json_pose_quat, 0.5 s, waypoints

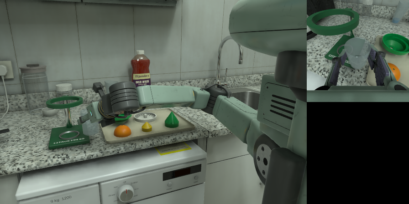R 658 385 985, 80 38 -47, 43 -90 0, 55. Base. Camera -61 359 1241, 93 -25 -28, -27 -96 -1
{"arm": {"position": [0.658, 0.385, 0.985], "rotation": [0.113, -0.837, -0.189, -0.502], "gripper": 0.055}, "base": [0.000, 0.000, 0.000]}

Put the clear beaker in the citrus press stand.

{"arm": {"position": [0.670, 0.416, 0.983], "gripper": 0.051}}
